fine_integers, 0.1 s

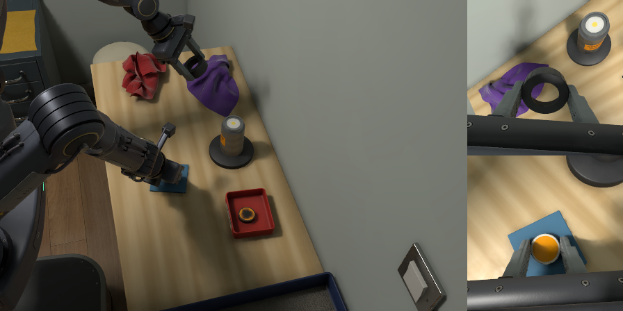R 475 91 845, 28 44 -85, 84 -54 -1, 41. L 561 292 1013, 53 -4 -85, -49 -83 -27, 59. Base. Camera 454 -733 1917, 14 62 -77, 99 -16 5
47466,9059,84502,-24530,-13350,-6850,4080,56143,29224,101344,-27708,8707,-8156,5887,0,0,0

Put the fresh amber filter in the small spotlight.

47579,9129,86356,-24523,-13351,-6880,3694,56137,29231,101378,-27705,8707,-8158,4905,1,-1,1
